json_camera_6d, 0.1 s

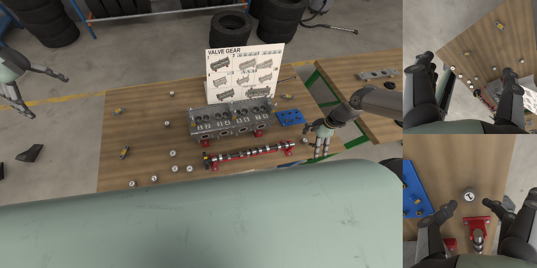R 553 20 801, -1 45 89, 20 88 -44, 48, tips 0 -34 145, 23 102 129, 0 32 147, -23 102 129. L -494 -126 489, 0 44 90, 43 -81 40, 126, tips 0 76 145, 23 -74 147, 0 -74 147, -23 -74 147. Base. Camera 783, 0 -44 -90
{"right": {"position": [0.553, 0.020, 0.801], "rotation": [0.980, -0.174, 0.095, 0.198, 0.877, -0.437], "gripper": 0.048, "thumb": [0.000, -0.034, 0.145], "index": [0.023, 0.102, 0.129], "middle": [0.000, 0.032, 0.147], "ring": [-0.023, 0.102, 0.129]}, "left": {"position": [-0.494, -0.126, 0.489], "rotation": [-0.905, -0.382, 0.190, 0.426, -0.813, 0.397], "gripper": 0.126, "thumb": [0.000, 0.076, 0.145], "index": [0.023, -0.074, 0.147], "middle": [0.000, -0.074, 0.147], "ring": [-0.023, -0.074, 0.147]}, "base": [0.000, 0.000, 0.000]}

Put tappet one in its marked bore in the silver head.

{"right": {"position": [0.555, 0.028, 0.816], "rotation": [0.980, -0.175, 0.095, 0.199, 0.877, -0.436], "gripper": 0.049, "thumb": [0.000, -0.034, 0.145], "index": [0.023, 0.102, 0.129], "middle": [0.000, 0.032, 0.147], "ring": [-0.023, 0.102, 0.129]}, "left": {"position": [-0.494, -0.127, 0.489], "rotation": [-0.905, -0.382, 0.190, 0.426, -0.813, 0.397], "gripper": 0.126, "thumb": [0.000, 0.076, 0.145], "index": [0.023, -0.074, 0.147], "middle": [0.000, -0.074, 0.147], "ring": [-0.023, -0.074, 0.147]}, "base": [0.000, 0.000, 0.000]}
